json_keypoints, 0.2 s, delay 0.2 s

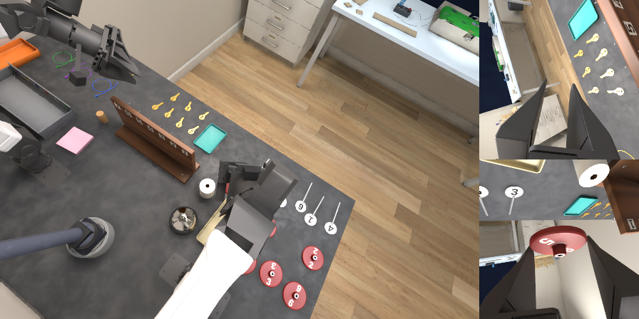R 305 -248 163, 58 45 -68, -56 82 6, 70. L 369 141 229, 53 -62 -58, -33 47 -82, 32. Camera 109 -286 695, 44 12 -89, 54 -82 15
{"right": {"points": [235.5, -302.4, 244.2, 330.7, -285.6, 160.0, 279.9, -211.3, 165.7]}, "left": {"points": [305.3, 215.6, 298.0, 360.6, 153.5, 207.7, 377.8, 128.9, 250.2]}}

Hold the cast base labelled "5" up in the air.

{"right": {"points": [210.7, -265.1, 270.1, 297.1, -203.7, 200.0, 225.5, -159.5, 200.9]}, "left": {"points": [322.3, 148.1, 299.3, 342.0, 63.4, 212.6, 348.2, 36.0, 256.5]}}
